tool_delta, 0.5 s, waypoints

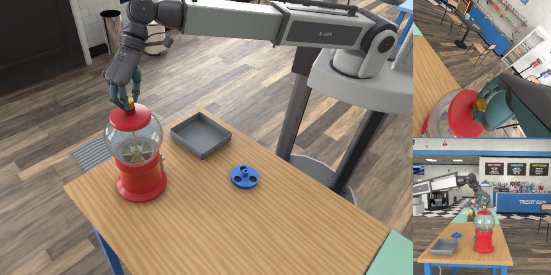R -190 483 649, 0 100 1, -46 0 -89, 22, tips 18 31 121, 24 66 123, 6 69 123, -8 28 65, -17 31 56. Base. Camera 835, 2 68 73, 100 -3 0

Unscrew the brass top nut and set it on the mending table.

R497501500499501484501t500500499i500500500m499502500r500500502l500499501 B499500500
